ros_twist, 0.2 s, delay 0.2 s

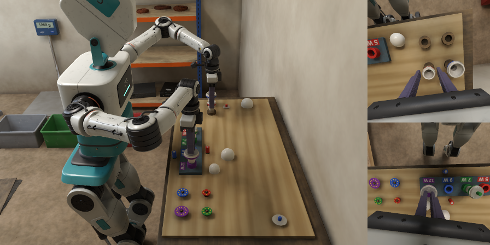R 405 -122 110, 0 -1 -100, 11 99 -1, 11. L 469 308 74, 0 0 -100, -6 100 0, 54. Base. Camera 518 -1183 900, -11 84 -53, 99 10 -4

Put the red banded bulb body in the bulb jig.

right_twist: {linear: {x: 0.000, y: 0.000, z: 0.000}, angular: {x: 0.00, y: 0.00, z: 0.00}}
right_gripper: {position: 0.059}
left_twist: {linear: {x: 0.000, y: 0.000, z: 0.000}, angular: {x: 0.00, y: 0.00, z: 0.00}}
left_gripper: {position: 0.037}
cmd_vel: {linear: {x: 0.000, y: 0.000}, angular: {z: 0.00}}
